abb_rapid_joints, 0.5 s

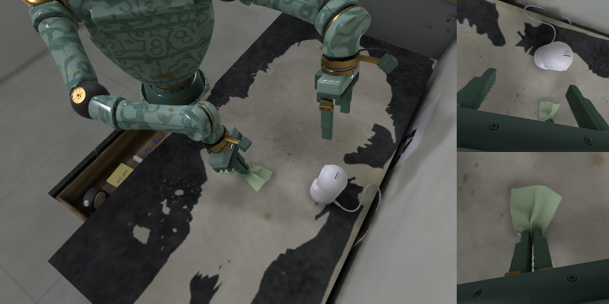R joints 87 -10 -76 62 -142 78 -17, 591 191 767, 22 44 -87, 90 -44 1, 5. L joints 87 59 -42 100 115 -133 -58, 602 400 944, 37 9 -93, 68 -71 20, 99. Torso joints 159. Camera 940 111 1464, -51 6 -86, 18 98 -4
T_ROB_R: MoveAbsJ [87.1,-10.4,-75.7,61.9,-141.8,78.3,-17.1], vmax, fine, tool0;
T_ROB_R: g_MoveTo 4.8;
T_ROB_L: MoveAbsJ [87.0,58.8,-42.1,99.8,115.3,-132.9,-57.6], vmax, fine, tool0;
T_ROB_L: g_MoveTo 98.7;
Set_torso [159.0];

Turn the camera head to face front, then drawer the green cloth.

T_ROB_R: MoveAbsJ [89.9,-8.7,-75.3,65.5,-140.7,81.7,-16.6], vmax, fine, tool0;
T_ROB_R: g_MoveTo 0.0;
T_ROB_L: MoveAbsJ [87.1,58.9,-42.1,99.9,115.5,-132.9,-57.5], vmax, fine, tool0;
